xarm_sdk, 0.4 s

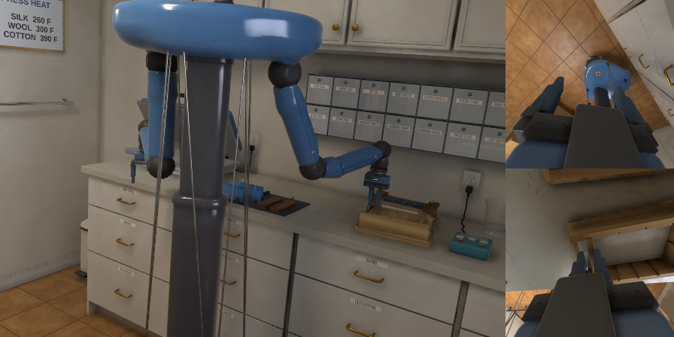R 339 -605 99, 0 0 -100, -30 -95 0, 18. L 300 342 92, 0 0 -100, 26 -97 0, 94. Base. Camera -1530 -348 591, 97 13 -21, 15 -99 9
right.set_servo_cartesian([339.4, -605.0, 99.1, 179.9, -0.1, -17.6])
right.set_gripper_position(162)
left.set_servo_cartesian([300.0, 342.4, 91.7, 180.0, 0.0, 15.0])
left.set_gripper_position(850)
base.move(0.0, 0.0, 0.0)

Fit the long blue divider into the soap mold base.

right.set_servo_cartesian([368.9, -537.5, 116.3, 179.7, -0.9, -26.9])
left.set_servo_cartesian([300.1, 342.6, 91.5, 180.0, 0.1, 15.0])
base.move(0.1, -0.3, 0.0)
